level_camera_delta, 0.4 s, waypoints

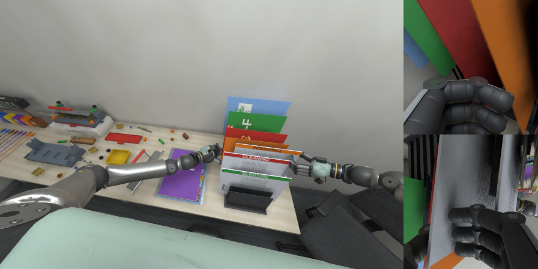R 410 573 312, -73 45 51, -57 -1 -82, 8, tips 0 -39 145, 23 -13 126, 0 -13 126, -23 -13 126. L 112 651 431, 80 31 51, 41 34 -85, 54, tips 0 93 134, 23 22 98, 0 22 98, -23 22 98. Base. Head 10 50. Camera 797, 0 77 64, 100 0 0

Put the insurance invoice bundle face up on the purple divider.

R500500499500500500493t500539489i500501500m500500500r500499499 L500500499500500500502t500502499i500500501m500500500r500500500 B500500500
